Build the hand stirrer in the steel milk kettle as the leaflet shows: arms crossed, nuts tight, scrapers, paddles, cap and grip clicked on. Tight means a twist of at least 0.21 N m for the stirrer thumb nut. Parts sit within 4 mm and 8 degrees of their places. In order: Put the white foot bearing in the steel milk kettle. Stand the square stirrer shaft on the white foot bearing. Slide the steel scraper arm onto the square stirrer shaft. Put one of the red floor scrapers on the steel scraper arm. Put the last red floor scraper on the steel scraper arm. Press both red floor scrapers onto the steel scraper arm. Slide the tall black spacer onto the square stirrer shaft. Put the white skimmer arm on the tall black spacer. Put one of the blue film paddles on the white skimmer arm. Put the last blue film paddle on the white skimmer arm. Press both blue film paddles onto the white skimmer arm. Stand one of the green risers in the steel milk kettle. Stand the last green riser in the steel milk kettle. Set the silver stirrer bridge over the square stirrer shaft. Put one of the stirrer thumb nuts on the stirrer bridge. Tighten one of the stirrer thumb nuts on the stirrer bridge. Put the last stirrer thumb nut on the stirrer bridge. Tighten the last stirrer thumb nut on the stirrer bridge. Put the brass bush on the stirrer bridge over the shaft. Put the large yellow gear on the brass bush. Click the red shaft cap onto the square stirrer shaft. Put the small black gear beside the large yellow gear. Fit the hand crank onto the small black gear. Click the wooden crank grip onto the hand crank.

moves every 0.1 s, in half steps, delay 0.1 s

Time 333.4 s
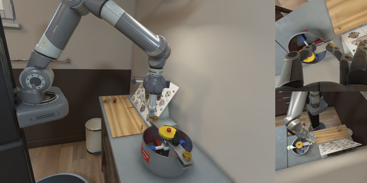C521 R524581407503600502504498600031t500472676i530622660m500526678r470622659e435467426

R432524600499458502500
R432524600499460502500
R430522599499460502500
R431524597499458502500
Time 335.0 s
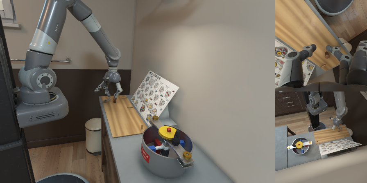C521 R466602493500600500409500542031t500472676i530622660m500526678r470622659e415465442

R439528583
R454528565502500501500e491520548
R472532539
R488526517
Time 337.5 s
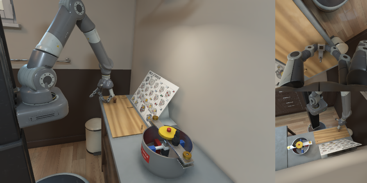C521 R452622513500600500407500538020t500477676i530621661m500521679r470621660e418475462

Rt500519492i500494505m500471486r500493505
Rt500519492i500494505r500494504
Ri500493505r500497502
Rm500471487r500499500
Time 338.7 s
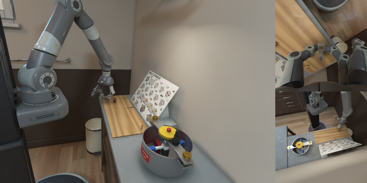C521 R454612510500600501407500538017t500479675i530603673m500519678r470607671e416469453

R561450417499516502500i500494503
R566458408500528500500i500494503
R567462404498540499500i500495502
R567468404497552501500
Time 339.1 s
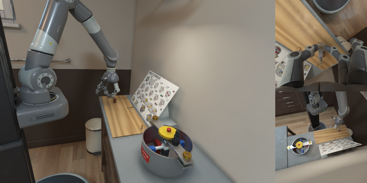C521 R467601491500600501414499552017t500479675i530597675m500519678r470608671e415464439

R569472405498560499500
R569472405498564499500e498492474
R568470402500564500500e502494480
R569472405500564500500e508496482
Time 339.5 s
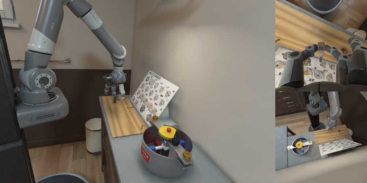C521 R482595469500600501446499584017t500479675i530594676m500519678r470608671e415462432

R569472403498564499500e513500485
R569472403497562501500e516504490
R567472404498562499500
R569472405498562499500
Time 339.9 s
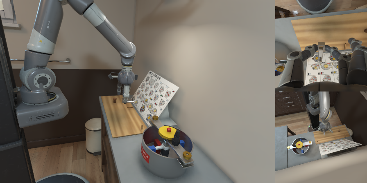C521 R497588448500600501492499600017t500479675i530594676m500519678r470608671e419462429

R569472405500562500500
R569472405500562500500
R567472404498564499500
R567472404498564499500
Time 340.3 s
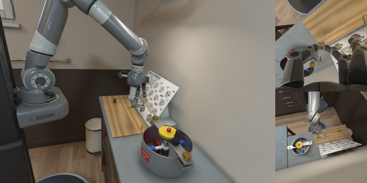C521 R512582426500600501540499592017t500479675i530594676m500519678r470608671e427465429

R569472405498562499500
R569472405500562500500
R567472404501560498500e563532506
R567472404499554497500
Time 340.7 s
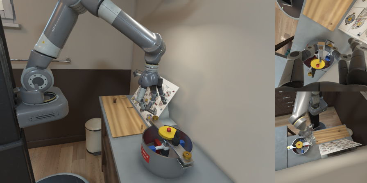C521 R526576405500600501579499562017t500479675i530594676m500519678r470608671e440471430

R569472405498546499500
R569474403498532499500
R567478404501518498500
R561480410501508498500
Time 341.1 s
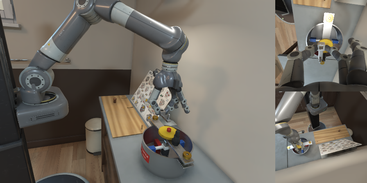C521 R541570383500600500594500535017t500479675i530594676m500519678r470608671e456481424

R553486421
R538504449
R519518473
R507514492
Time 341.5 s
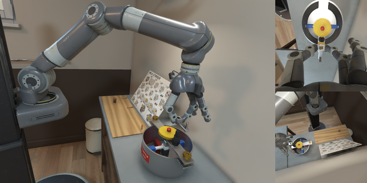C521 R551569368500600501594500533017t500479675i530594676m500520678r470608671e466489416

hold
hold
R500498500
R500500500
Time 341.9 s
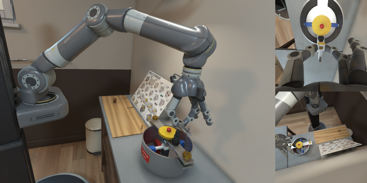C521 R552570368501600501594499533017t500479675i530594676m500519678r470608671e466489416

R500512500499494497500
R499524502499488497500
R499528502498490499500
R500526500
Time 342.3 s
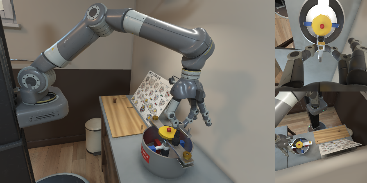C521 R552574368502600500592498538017t500479675i530594676m500519678r470608671e466489416

R500522500
R498516499
R498508499
R500502500
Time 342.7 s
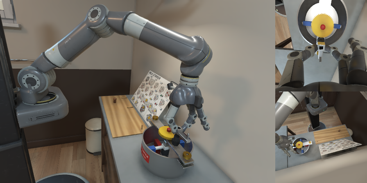C521 R552578368502600499592499539017t500479675i530594676m500520678r470608671e466489416

hold
hold
R500508500500504500500e504506508
R500514500500506500500e506508508
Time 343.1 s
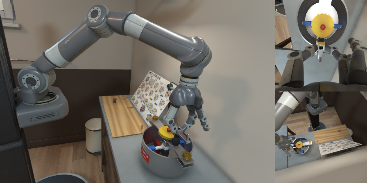C521 R552579368502600499592499539017t500479675i530594676m500520678r470608671e467490417

R500516500500506500500e504506506
R500512500
R498506499500502500500
R499502502
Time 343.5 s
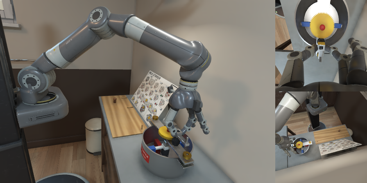C521 R552582368502600499594499535017t500479675i530594676m500520678r470608671e468491418

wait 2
Rt500514495m500478491
Rt500505499m500492498
Rt500499500m500501500
Rt500498500m500502500
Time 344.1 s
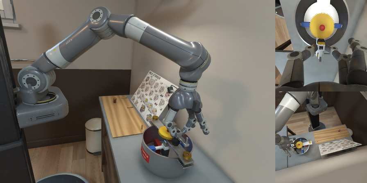C521 R552582368502600499594499535021t500477676i530594676m500521679r470608671e468491418

Rt500497499m500503499
Rt500496500m500503500
Rt500494500i500514493m500505500r500508494
Rt500496500i500517491r500507495
Ri500517490r500513490
